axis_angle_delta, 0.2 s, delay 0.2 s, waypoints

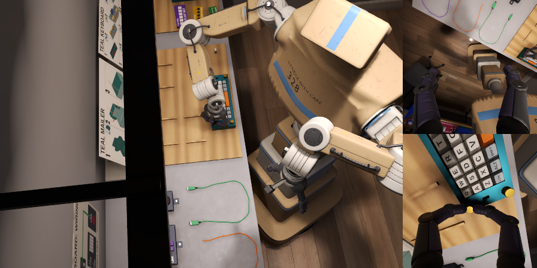R 281 -252 45, 0 -1 -100, -56 83 0, 10, tips 0 -14 130, 0 13 130. L 353 207 472, 0 0 -100, 0 -100 0, 126, tips 0 75 146, 0 -74 147. Base. Camera 721 395 1633, -21 -37 -91, -83 56 -3

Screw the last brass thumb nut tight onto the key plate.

right position: 0.0 0.2 0.0; rotation: 0.00 0.00 -1.00 55.0; gripper: 0.0; thumb: 0.0 1.1 -0.6; index: 0.0 -1.9 -1.2
left position: 0.0 0.1 0.0; rotation: -0.45 -0.89 0.08 0.1
base: 0.0 0.0 0.0
